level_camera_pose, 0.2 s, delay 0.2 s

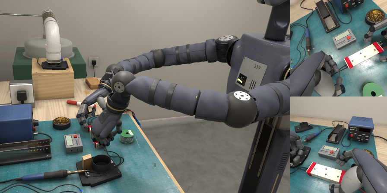R -142 489 856, 22 81 -54, -93 0 -37, 55, tips 15 12 124, 24 81 125, 6 82 125, -10 40 66, -21 39 59. L -70 478 743, 30 89 35, 84 -42 35, 6, tips 17 -32 106, 18 -62 108, 7 -44 74, -10 -40 66, -21 -39 60. Camera 533, 4 39 92, 100 -9 0
R465622464522581446407500463055t500500500i500500500m500500500r500500500l500500500 L482620436530589535584458535006t500500500i500500500m500500500r500500500l500500500

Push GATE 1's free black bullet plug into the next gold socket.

R465627463522581446407500463044t500506500i500495500m500495500l500500499 L482623437531589535584458534006i500500501l500500499
